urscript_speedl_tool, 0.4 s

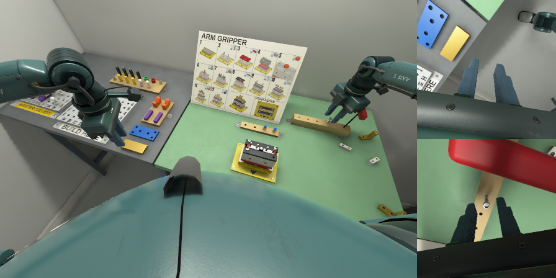R 491 486 451, 0 100 -1, 20 0 -98, 30. L -249 382 272, 0 100 0, 11 0 -99, 24. Base. Head -6 55. Camera 563, 0 82 57, 100 0 0

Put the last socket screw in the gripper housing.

speedl(in_tool([0.003, 0.000, 0.008, -0.01, 0.02, 0.00]), a=5) # right
rq_move(254) # right
speedl(in_tool([0.000, 0.000, 0.000, 0.00, 0.00, 0.00]), a=5) # left
rq_move(199) # left
set_base([0.000, 0.000, 0.000])
set_head([0.00, 0.00])
